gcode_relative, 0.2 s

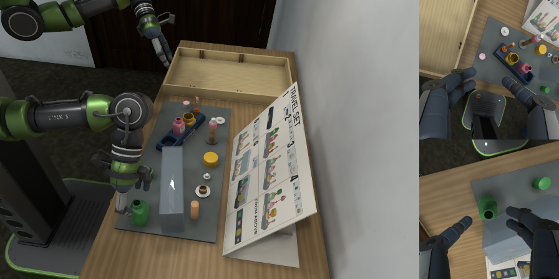R 456 -205 119, 0 4 -100, 13 99 4, 55, tips 0 -37 146, 12 35 146, -12 35 146. L 420 286 205, 41 -11 -91, 21 -95 22, 42, tips 0 30 145, 12 -29 146, -12 -29 146. Base. Camera 653 -553 713, -5 69 -72, 99 13 5

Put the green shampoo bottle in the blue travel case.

T1 G91 G1 X1.2 Y1.7 Z-21.1 A0.0 B0.0 C0.8 S49.6
T1 M100 (thumb) 0.0 1.6 0.0
T1 M100 (index) 0.0 -1.2 0.0
T1 M100 (middle) 0.0 -1.2 0.0
